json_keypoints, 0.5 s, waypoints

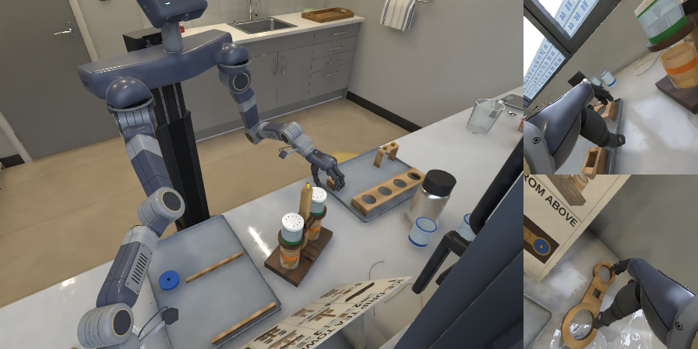R 625 -585 64, -2 -6 -100, 98 -22 -1, 96, tips 15 -11 123, 24 104 124, 7 105 125, -10 40 66, -21 39 59. L 542 199 92, 43 -1 -90, -90 2 -43, 72, tips 15 -3 125, 24 -90 125, 6 -90 125, -10 -40 66, -22 -39 59. Base. Camera 872 -546 800, -51 58 -64, 76 65 -1
{"right": {"points": [627.7, -577.8, 183.3, 568.6, -572.6, 63.9, 681.8, -597.9, 63.1], "thumb": [15.2, -11.3, 123.3], "index": [24.0, 104.4, 124.5], "middle": [6.7, 104.8, 125.3], "ring": [-9.7, 40.2, 66.0], "little": [-21.1, 38.8, 59.4]}, "left": {"points": [490.7, 200.0, 200.2, 499.9, 199.8, 71.9, 583.6, 198.2, 111.2], "thumb": [14.5, -2.9, 124.5], "index": [23.8, -90.4, 125.4], "middle": [6.3, -90.3, 125.2], "ring": [-10.3, -39.8, 65.9], "little": [-21.8, -38.9, 59.4]}, "base": [0.0, 0.0, 0.000]}

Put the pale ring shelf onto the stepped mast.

{"right": {"points": [628.5, -575.8, 182.9, 570.4, -571.0, 63.0, 683.6, -596.7, 63.3], "thumb": [15.3, -11.4, 123.6], "index": [23.9, 104.6, 124.4], "middle": [6.6, 105.0, 125.3], "ring": [-9.8, 40.1, 66.1], "little": [-20.8, 38.9, 59.4]}, "left": {"points": [490.7, 200.5, 200.0, 499.6, 200.2, 71.6, 583.9, 198.7, 111.1], "thumb": [14.6, -2.1, 124.5], "index": [23.8, -90.5, 125.4], "middle": [6.3, -90.5, 125.2], "ring": [-10.3, -39.7, 65.8], "little": [-21.5, -38.8, 59.4]}}
